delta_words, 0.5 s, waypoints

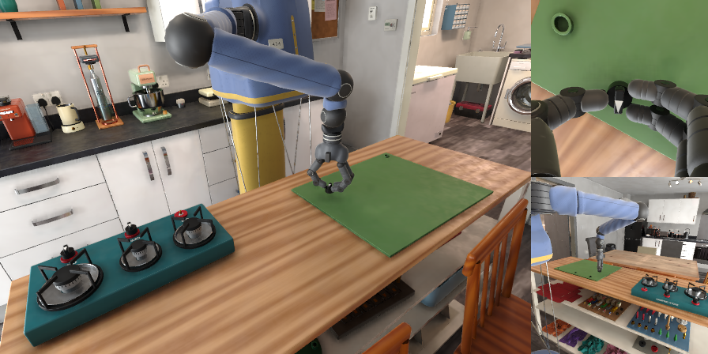R 193 534 901, -1 100 0, 89 1 -45, 20, tips 0 -24 159, 15 18 160, -15 19 160. Base. Camera 584, -3 47 88, 100 7 0

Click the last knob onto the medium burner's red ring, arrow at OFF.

R left 89 up 64 near 1 ccw 11 close 15t500507497i500494497m500494497 B500500500
